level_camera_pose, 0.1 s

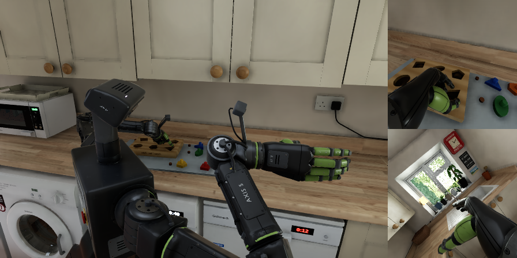R 282 245 523, 85 14 52, 53 -14 -84, 96, tips 15 -12 123, 21 106 124, 4 106 125, -13 107 122, -28 104 102. L -131 581 1320, 57 78 25, 40 1 -92, 16, tips 15 -26 124, 15 -69 126, 6 -44 74, -10 -40 66, -21 -39 60. Base. Camera 665, 0 35 94, 100 0 0
R571561381585514552553486416096t500500500i500500500m500500500r500500500l500500500 L467645580557578525540501408016t500500500i500500500m500500500r500500500l500500500 B500500500

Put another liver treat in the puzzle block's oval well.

L477643574557578524538501407015t500501500i500501499l500500499
